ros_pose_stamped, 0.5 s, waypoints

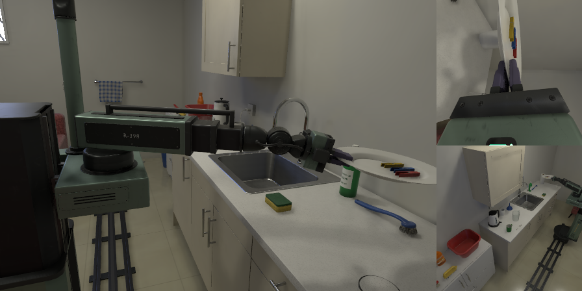R 647 -310 1195, 86 -45 -22, 20 -10 98, 6. Base. Camera 67 -885 1441, 34 90 -28, 94 -34 3
pose: {position: {x: 0.6474, y: -0.3099, z: 1.1951}, orientation: {x: 0.668, y: 0.405, z: 0.323, w: 0.534}}
gripper: {position: 0.0062}
base: {forward: 0.0000, left: 0.0000, turn_left: 0.000}

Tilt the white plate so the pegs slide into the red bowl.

pose: {position: {x: 0.6479, y: -0.3096, z: 1.2534}, orientation: {x: 0.670, y: 0.404, z: 0.323, w: 0.532}}
gripper: {position: 0.0002}
